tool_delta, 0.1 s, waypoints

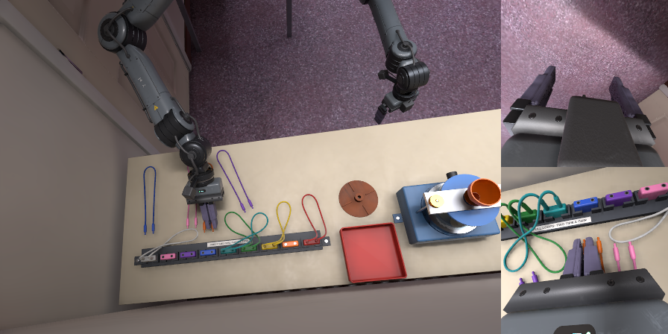R -213 839 161, 7 64 -76, -100 0 -9, 7. L 375 1009 566, 0 100 0, -90 0 -44, 94. Base. Camera 1638, -12 93 35, 99 12 0

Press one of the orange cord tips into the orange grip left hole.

R499501501500500501493 L500501499 B500500500
